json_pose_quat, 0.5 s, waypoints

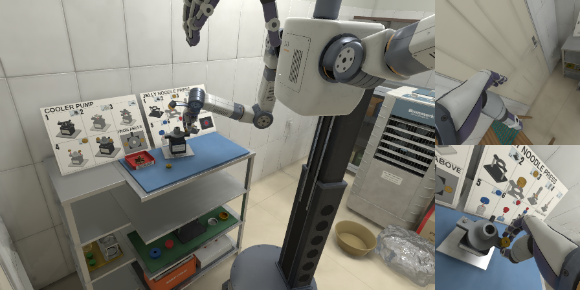R 408 -402 138, -1 0 -100, 10 -99 0, 19, tips 13 29 124, 23 66 125, 5 61 124, -10 43 56, -22 42 51. L 441 401 646, 0 0 -100, -100 0 0, 96, tips 15 12 123, 21 -106 124, 4 -106 125, -13 -107 122, -28 -104 102. Camera 548 763 676, -22 -86 -47, -97 22 6
{"right": {"position": [0.408, -0.402, 0.138], "rotation": [0.001, 0.999, 0.052, -0.003], "gripper": 0.019, "thumb": [0.013, 0.029, 0.124], "index": [0.023, 0.066, 0.125], "middle": [0.005, 0.061, 0.124], "ring": [-0.010, 0.043, 0.056], "little": [-0.022, 0.042, 0.051]}, "left": {"position": [0.441, 0.401, 0.646], "rotation": [0.000, 0.707, -0.707, 0.001], "gripper": 0.096, "thumb": [0.015, 0.012, 0.123], "index": [0.021, -0.106, 0.124], "middle": [0.004, -0.106, 0.125], "ring": [-0.013, -0.107, 0.122], "little": [-0.028, -0.104, 0.102]}}

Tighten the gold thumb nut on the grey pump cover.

{"right": {"position": [0.409, -0.402, 0.138], "rotation": [0.001, 0.928, 0.373, -0.002], "gripper": 0.023, "thumb": [0.014, 0.028, 0.123], "index": [0.023, 0.066, 0.124], "middle": [0.005, 0.064, 0.123], "ring": [-0.010, 0.042, 0.056], "little": [-0.021, 0.041, 0.051]}, "left": {"position": [0.442, 0.400, 0.646], "rotation": [0.000, 0.707, -0.707, 0.000]}}
